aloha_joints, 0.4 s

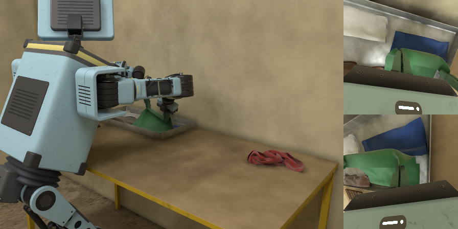R joints 116 20 -101 77 90 -53 -125, 631 -34 883, 26 34 -90, 10 -94 -33, 2. L joints 116 24 -94 74 76 -73 -127, 670 142 924, 34 -1 -94, 0 -100 1, 3. Torso joints 409. Base. Camera -667 -1180 1366, 74 63 -26, 65 -76 1
[2.033, 0.416, -1.639, 1.288, 1.324, -1.279, -2.223, 0.03, 2.020, 0.355, -1.771, 1.345, 1.567, -0.924, -2.189, 0.02, 0.409, 0.000, 0.000, 0.000]

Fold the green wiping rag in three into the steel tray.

[2.046, 0.408, -1.630, 1.275, 1.333, -1.297, -2.232, 0.00, 2.026, 0.355, -1.767, 1.345, 1.569, -0.935, -2.187, 0.00, 0.409, 0.000, 0.000, 0.000]
